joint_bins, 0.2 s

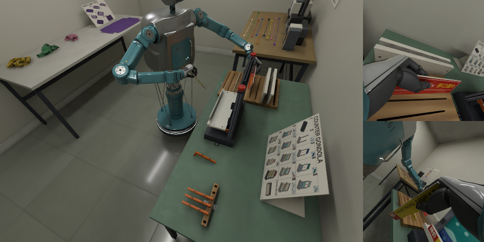R joints 42 68 -55 125 -44 34 103, 352 -108 967, 5 62 -78, 7 78 62, 0, tips 16 38 124, 25 53 125, 5 52 125. L joints 35 57 -39 75 110 -29 33, 585 350 862, 27 -86 -43, -85 -42 31, 0, tips 15 -39 125, 24 -53 126, 7 -54 125. Torso joints 294. Base. Camera 1013 -859 1600, -50 45 -74, 72 70 -5

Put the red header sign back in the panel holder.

128 128 128 128 128 128 128 0 128 128 128 128 128 128 128 128 128 124 127 131 127 133 121 119 0 128 128 128 128 128 128 128 128 128 128 128 128 128
